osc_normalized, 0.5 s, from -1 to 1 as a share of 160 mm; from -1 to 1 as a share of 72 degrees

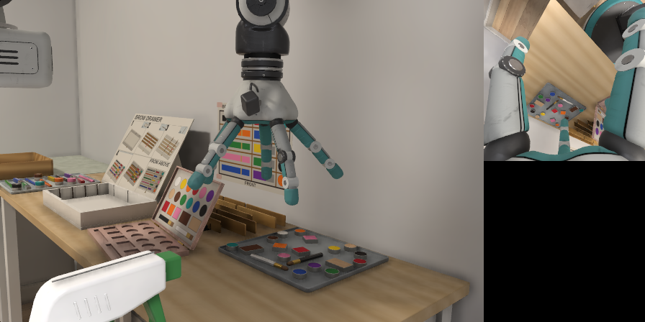R 436 -248 219, 0 0 -100, 0 100 0, 158, tips 0 -90 147, 113 -37 129, 53 73 147, -53 73 147, -113 -37 129. Base. Camera 134 -814 347, 43 89 -15, 90 -43 2

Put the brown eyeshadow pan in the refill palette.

[-0.004, 0.001, 0.002, 0.000, 0.000, 0.000, -1.00, 0.000, 0.000, 0.000, 0.000, 0.000, 0.000, 0.000, 0.000, 0.000, 0.000, 0.000, 0.000, 0.000, 0.000, 0.000, 0.087, -0.040, 0.009]
